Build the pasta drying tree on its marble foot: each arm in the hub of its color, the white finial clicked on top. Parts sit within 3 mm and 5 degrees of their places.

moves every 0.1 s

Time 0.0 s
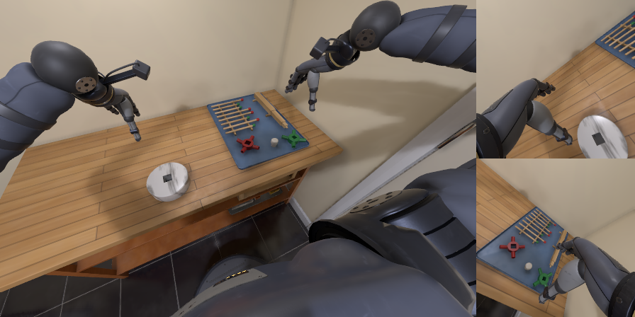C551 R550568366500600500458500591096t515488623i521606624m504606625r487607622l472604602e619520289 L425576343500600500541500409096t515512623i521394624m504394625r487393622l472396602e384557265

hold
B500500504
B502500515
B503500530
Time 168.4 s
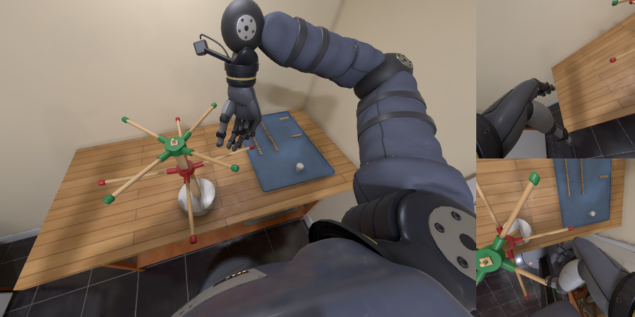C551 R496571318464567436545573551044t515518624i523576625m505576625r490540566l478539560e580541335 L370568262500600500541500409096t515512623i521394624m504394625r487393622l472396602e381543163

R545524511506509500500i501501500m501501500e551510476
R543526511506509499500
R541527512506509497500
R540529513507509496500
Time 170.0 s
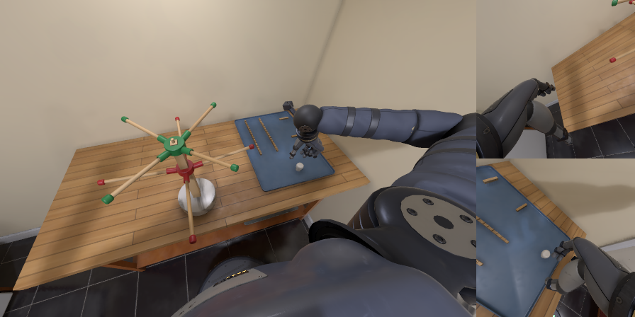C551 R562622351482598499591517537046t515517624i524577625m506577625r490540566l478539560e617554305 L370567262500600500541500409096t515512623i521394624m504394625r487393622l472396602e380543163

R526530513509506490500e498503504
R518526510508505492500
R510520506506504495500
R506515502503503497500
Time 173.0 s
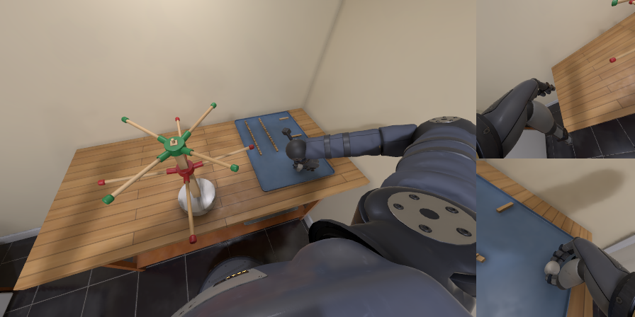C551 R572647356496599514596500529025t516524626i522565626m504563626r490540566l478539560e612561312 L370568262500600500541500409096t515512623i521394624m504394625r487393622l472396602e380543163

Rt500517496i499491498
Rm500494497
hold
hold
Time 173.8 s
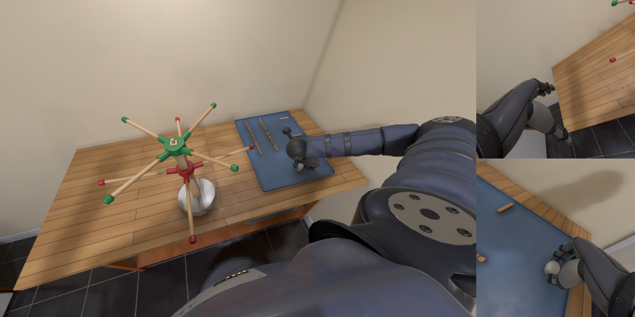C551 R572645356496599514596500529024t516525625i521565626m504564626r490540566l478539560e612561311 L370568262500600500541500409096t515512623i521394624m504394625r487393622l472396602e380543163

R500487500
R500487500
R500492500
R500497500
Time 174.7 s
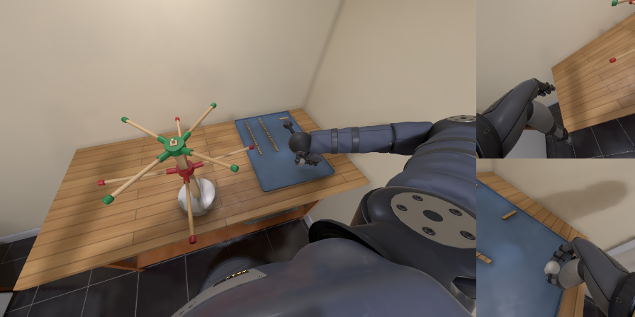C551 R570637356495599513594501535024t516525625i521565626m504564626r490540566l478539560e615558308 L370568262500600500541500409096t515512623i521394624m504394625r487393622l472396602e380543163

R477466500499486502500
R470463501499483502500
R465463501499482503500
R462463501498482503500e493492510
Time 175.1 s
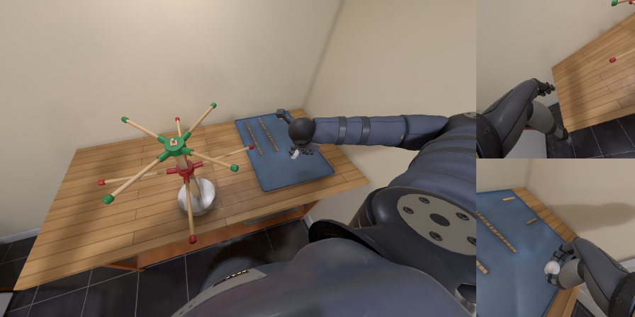C551 R558621356488599510583504556024t516525625i521565626m504564626r490540566l478539560e615555308 L370568262500600500541500409096t515512623i521394624m504394625r487393622l472396602e380543163

R460464500498482503500
R460464499499482503500
R459466497499482503500
R459466496499482503500
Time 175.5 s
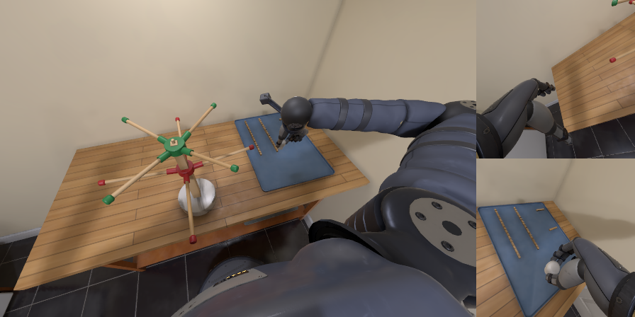C551 R540606355483598504564509576024t516525625i521565626m504564626r490540566l478539560e610553314 L370568262500600500541500409096t515512623i521394624m504394625r487393622l472396602e381543163

R459466495499482503500
R459466493500481503500e482488516
R459467491500481503500e481486516
R459467488500482502500
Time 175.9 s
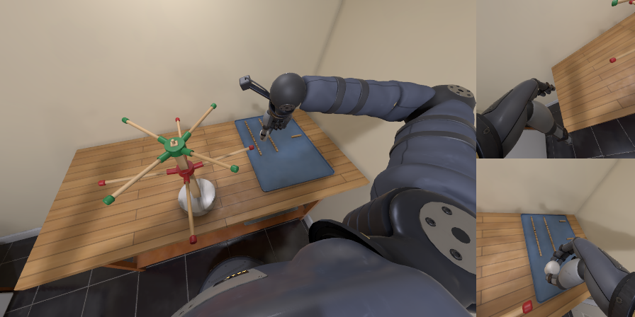C551 R522591352479598498540511591024t516525625i521565626m504564626r490540566l478539560e602548322 L370568262500600500541500409096t515512623i521394624m504394625r487393622l472396602e381543163

R460468486501482502500
R459469483501482501500
R459470481501482501500
R459471480502482501500e469483515
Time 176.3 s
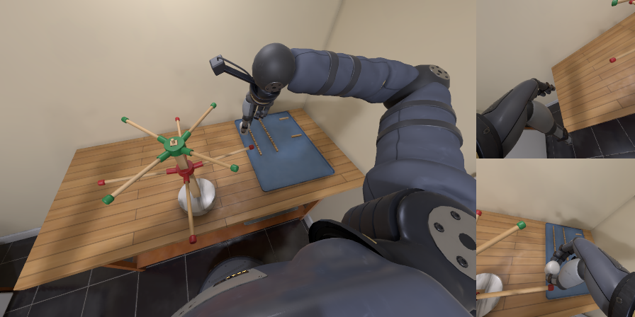C551 R504577345479597493514510599024t516525625i521565626m504564626r490540566l478539560e590542330 L370568262500600500541500409096t515512623i521394624m504394625r487393622l472396602e380543163

R459473479502483500500e467481514
R458474478502484500500e462481513
R457475477502484499500e460480511
R457477477503484499500
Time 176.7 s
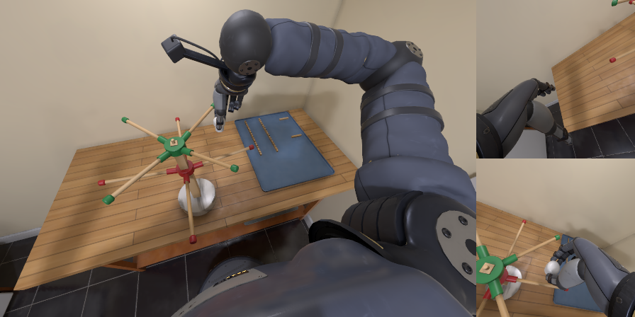C551 R486566335482598491489507599024t516525625i521565626m504564626r490540566l478539560e574533335 L370568262500600500541500409096t515512623i521394624m504394625r487393622l472396602e380543163

R456478476503484499500
R456481476502483498500
R457486477502483498500
R466493482502485499500
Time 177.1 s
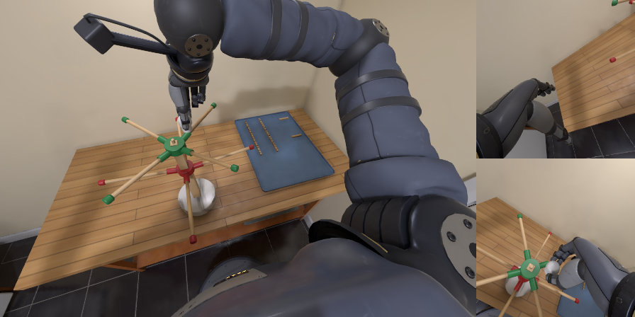C551 R467558325487599491465504593024t516525625i521565626m504564626r490540566l478539560e555527337 L370568262500600500541500409096t515512623i521394624m504394625r487393622l472396602e381543163

R477499487502488500500
R487503493501491500500
R494505497500494500500
R498505499
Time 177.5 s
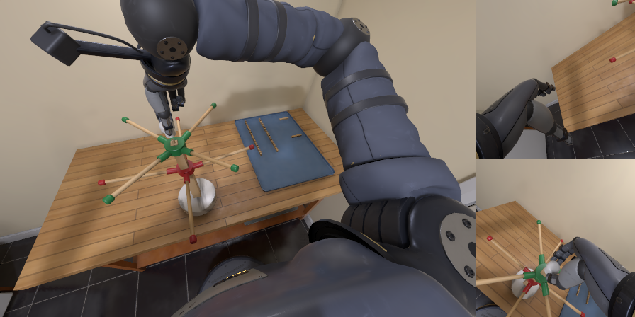C551 R459558321490599491451503587024t516525625i521565626m504564626r490540566l478539560e549527338 L370568262500600500541500409096t515512623i521394624m504394625r487393622l472396602e380543163

R499504500500498501500
hold
hold
hold
hold
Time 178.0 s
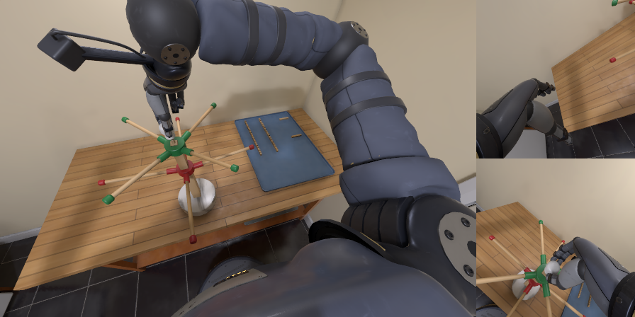C551 R459559321489599491450502586024t516525625i521565626m504564626r490540566l478539560e549528338 L370568262500600500541500409096t515512623i521394624m504394625r487393622l472396602e380543163

hold
R501503500499500499500
R502506500
R501505500499500499500
R500503500
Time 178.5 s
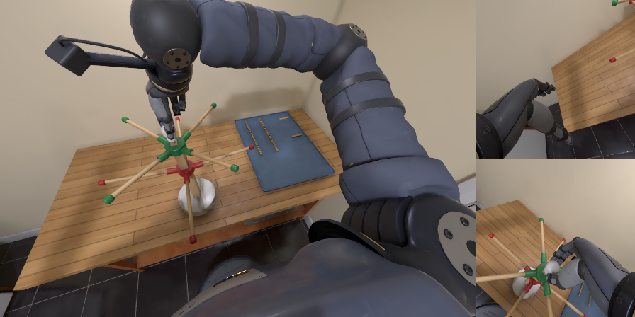C551 R460561321490599490450504586024t516525625i521565626m504564626r490540566l478539560e549529338 L370568262500600500541500409096t515512623i521394624m504394625r487393622l472396602e381543163

R500501500
hold
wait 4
R500500500
R500502500
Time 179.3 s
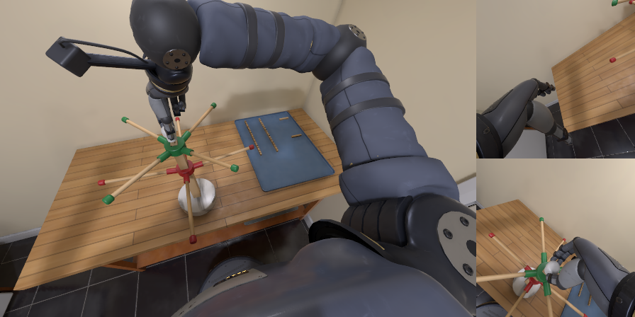C551 R460562321490599490450504586024t516525625i521565626m504564626r490540566l478539560e549530338 L370568262500600500541500409096t515512623i521394624m504394625r487393622l472396602e381543163

R500505500
R500506500e502500500
R500506500
R500504500
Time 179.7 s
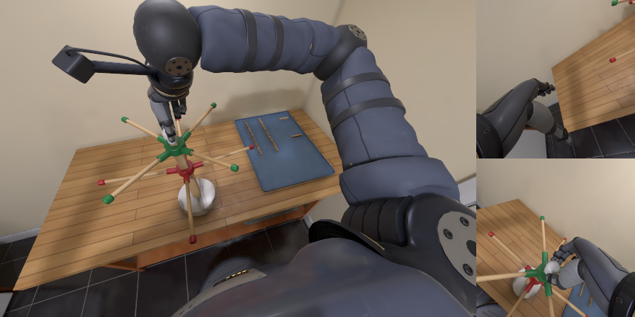C551 R459564321490599490450504586024t516525625i521565626m504564626r490540566l478539560e549530338 L370568262500600500541500409096t515512623i521394624m504394625r487393622l472396602e380543163

R500503500
hold
hold
hold
Rt499502500i500499500m500500499
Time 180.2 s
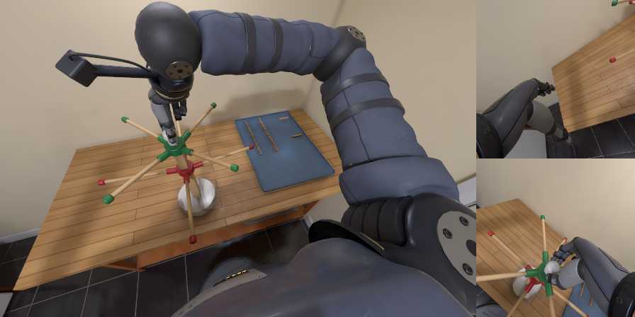C551 R459564321490599490450504586024t516525625i521565626m504564626r490540566l478539560e549530338 L370568262500600500541500409096t515512623i521394624m504394625r487393622l472396602e380543163

Rt499500500i500499500m500499500
Rt500499500i500501500m500501500
Rt500498500i500503500m500502500
Rt501497500i499504500m500504500
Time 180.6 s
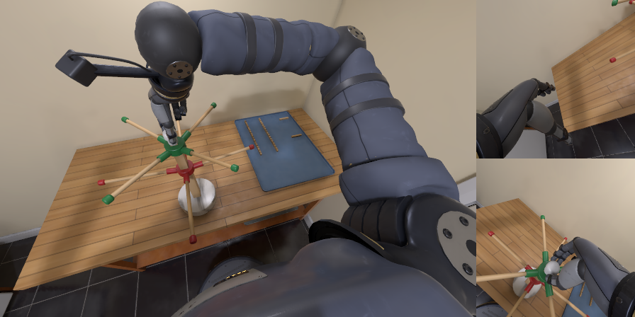C551 R459564321490599490450504586028t516523626i521567626m504565626r490540566l478539560e549530338 L370568262500600500541500409096t515512623i521394624m504394625r487393622l472396602e380543163

R501499500t500494499i500507499m500508500
R501494500t500492499i501510499m501511500
R500488500t499495499i502507499m502508499
R500486499
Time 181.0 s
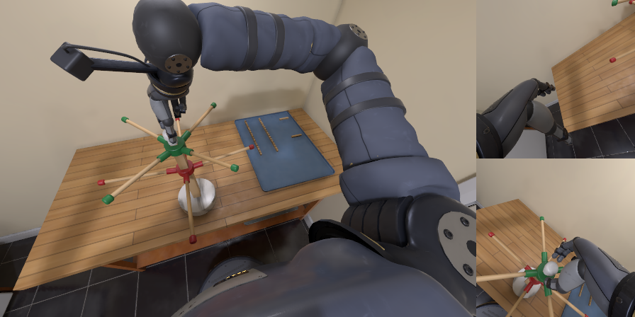C551 R460562321490599490450504586046t515516625i522577625m505576626r490540566l478539560e549529338 L370568262500600500541500409096t515512623i521394624m504394625r487393622l472396602e380543163

R501487497501500499500
R503491494503500498500t500501500i501500500
R505494490504500496500
R507499487505500495500
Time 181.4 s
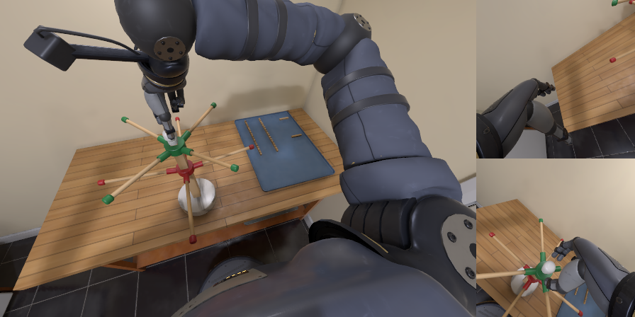C551 R461558319493600493450503587046t515516625i523577625m506577625r490540566l478539560e548525337 L370568262500600500541500409096t515512623i521394624m504394625r487393622l472396602e380543163

R507502486506500495500
R505502489505500496500
R504501493503500497500
R502501497
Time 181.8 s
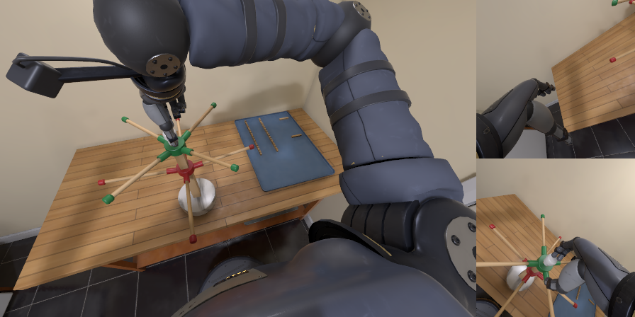C551 R463558315499600500450500587046t515516625i524577625m506577625r490540566l478539560e545522336 L370568262500600500541500409096t515512623i521394624m504394625r487393622l472396602e381543163

hold
hold
hold
R500501500499499500500
R500503500
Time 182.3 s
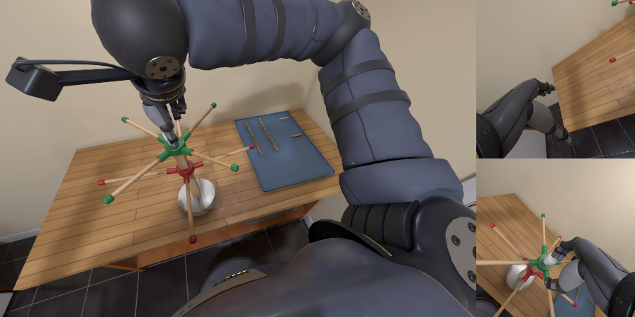C551 R463559314500600500450500586046t515516625i524577625m506577625r490540566l478539560e544522336 L370568262500600500541500409096t515512623i521394624m504394625r487393622l472396602e381543163

R500504500
R500505500
R500508500
R501511500500500499500m501501501
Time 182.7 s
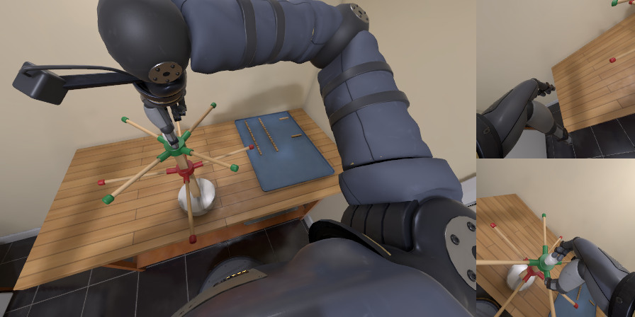C551 R463560315499600500449499586045t515516625i524577625m506577624r490540566l478539560e544523336 L370568262500600500541500409096t515512623i521394624m504394625r487393622l472396602e380543163

R501513500
R501515500i500501501
hold
R500514501m501502502
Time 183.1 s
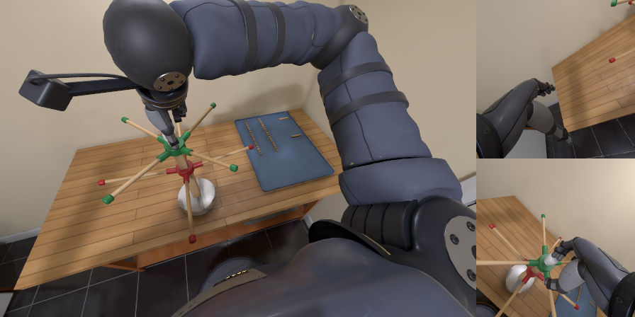C551 R463560315497600503450496586045t515516625i524577625m506577624r490540566l478539560e544523337 L370568262500600500541500409096t515512623i521394624m504394625r487393622l472396602e380543164

R500508501
R501501501
R500492501i500501501e500493498
R500485500e500490496
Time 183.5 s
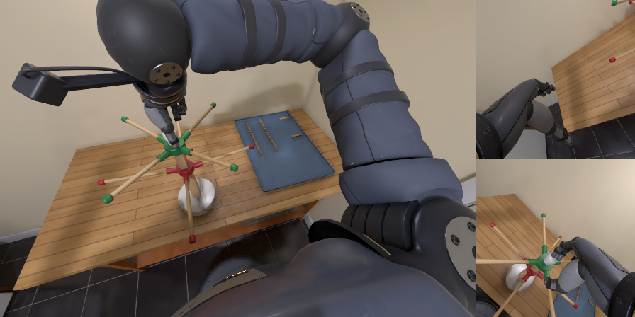C551 R463559314500600501449499586047t515516625i524578626m507578626r490540566l478539560e545522335 L370568262500600500541500409096t515512623i521394624m504394625r487393622l472396602e381543163

R500487499e500492497
Ri500499499m499499499
hold
hold
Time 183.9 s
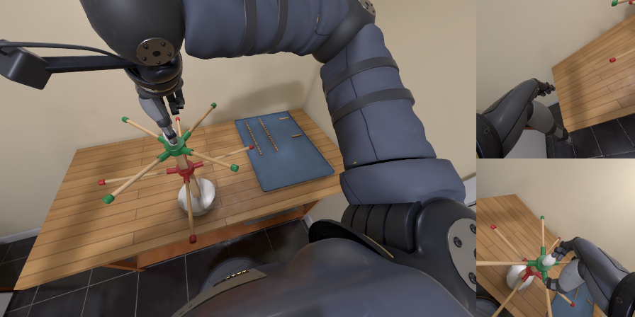C551 R463556314500600500449500586046t515516625i524577625m506577625r490540566l478539560e544520335 L370568262500600500541500409096t515512623i521394624m504394625r487393622l472396602e380543163

hold
hold
R503491500
R507483501
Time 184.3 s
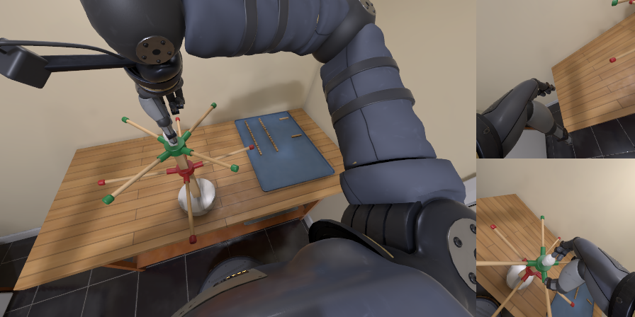C551 R464554314500600500449500586046t515516625i524577625m506577625r490540566l478539560e545519335 L370568262500600500541500409096t515512623i521394624m504394625r487393622l472396602e381543163

R518481504500499501500
R529483507
R538485509e542495495
R542486509e548491490
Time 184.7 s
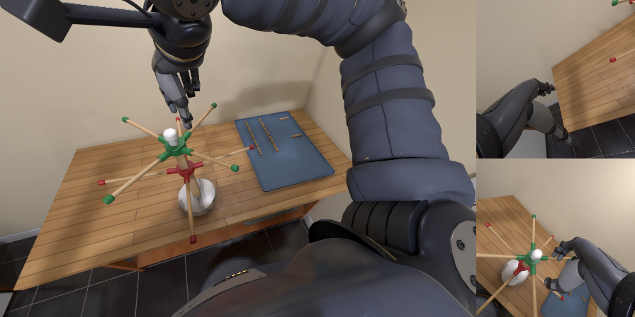C551 R475547317499600500449500586046t515516625i524577625m506577625r490540566l478539560e558517333 L370568262500600500541500409096t515512623i521394624m504394625r487393622l472396602e381543163

R544486507500501499500e547497490
R542487507e542504491
R535490507
R529494506
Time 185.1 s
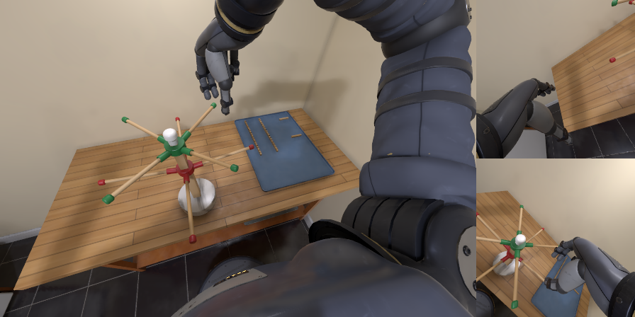C551 R492542320500600500449500586046t515516625i524577625m506577625r490540566l478539560e576518330 L370568262500600500541500409096t515512623i521394624m504394625r487393622l472396602e380543163

R521497504
R514499503
R508499502
R504500501
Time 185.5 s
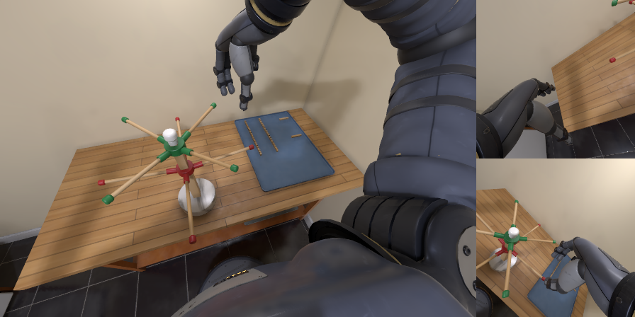C551 R499541321500600500449500586046t515516625i524577625m506577625r490540566l478539560e583521328 L370568262500600500541500409096t515512623i521394624m504394625r487393622l472396602e380543163

R502500501
hold
R501500500
hold
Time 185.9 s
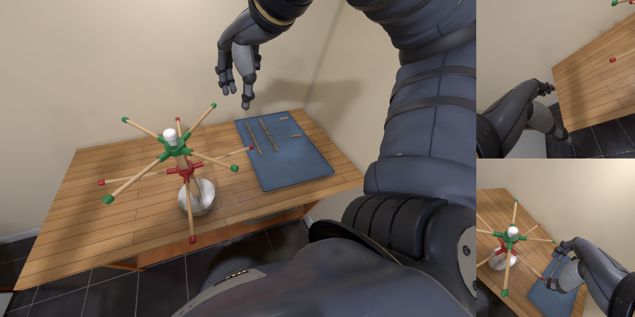C551 R500541322500600500449500586046t515516625i524577625m506577625r490540566l478539560e584521327 L370568262500600500541500409096t515512623i521394624m504394625r487393622l472396602e380543163

hold
hold
hold
hold
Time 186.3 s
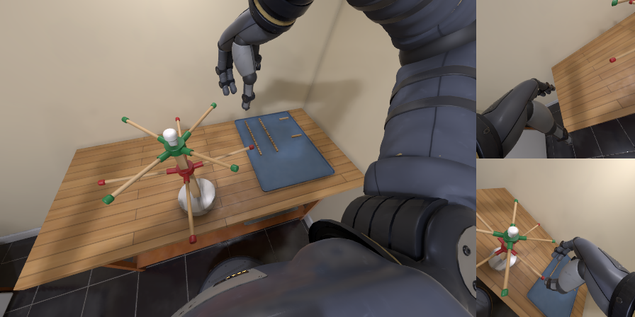C551 R500541322500600500449500586046t515516625i524577625m506577625r490540566l478539560e584521327 L370568262500600500541500409096t515512623i521394624m504394625r487393622l472396602e381543163

hold
hold
hold
hold
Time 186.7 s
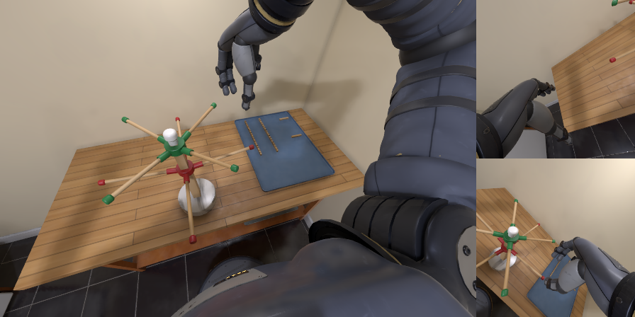C551 R500541322500600500449500586046t515516625i524577625m506577625r490540566l478539560e584521327 L370568262500600500541500409096t515512623i521394624m504394625r487393622l472396602e381543163

done
